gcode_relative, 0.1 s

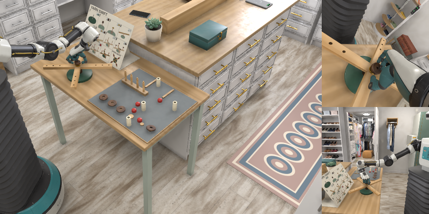R 519 -327 885, 0 0 -100, -27 96 0, 29, tips 16 16 107, 16 78 108, 6 43 74, -10 40 66, -21 39 60. Base. Camera -996 -1147 2088, 71 14 -69, 21 -98 2

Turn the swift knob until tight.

G91 G1 X-0.5 Y-0.2 Z-0.4 A0.0 B0.0 C0.0 S28.8
